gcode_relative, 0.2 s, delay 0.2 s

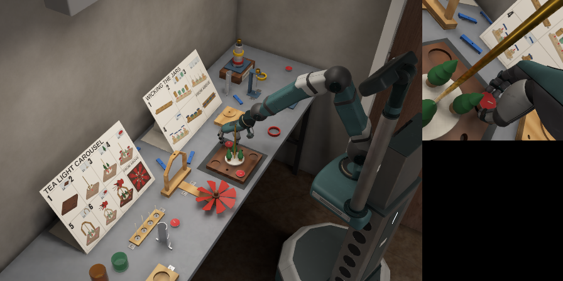R 534 261 43, 1 1 -100, 89 46 1, 31, tips 15 24 124, 24 70 126, 6 70 125. Base. Camera -475 1312 1477, 52 -49 -70, -68 -74 1

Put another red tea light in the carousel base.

G91 G1 X-0.6 Y-0.1 Z-0.2 A0.0 B0.0 C0.0 S16.4
